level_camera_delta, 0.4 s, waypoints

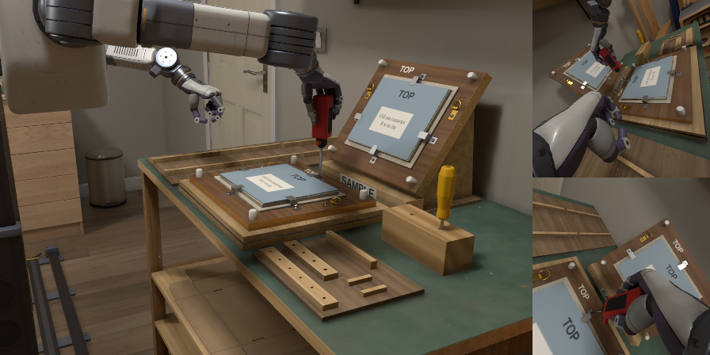R 130 283 1388, 9 99 -6, 60 -1 80, 36, tips 9 20 124, 20 69 125, 4 73 125, -12 76 121, -27 68 110. L -158 332 1540, 19 97 -17, -89 24 38, 5, tips 17 -33 106, 18 -61 108, 6 -43 74, -9 -40 65, -22 -39 59. Base. Camera 493, 0 30 95, 100 0 0

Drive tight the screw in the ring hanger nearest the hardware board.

R500500498500494500484t518549477i499478493m500486495r501488497l500500500 L500501500500499500501t500500500i500501500m500500499r500500500l500500499 B500499500
